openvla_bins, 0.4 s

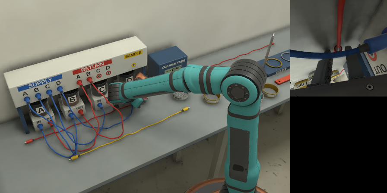R -14 11 1540, 45 11 88, -65 -63 42, 23. Camera 1056, 1 -74 -67

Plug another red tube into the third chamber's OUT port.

128 128 128 128 128 128 1
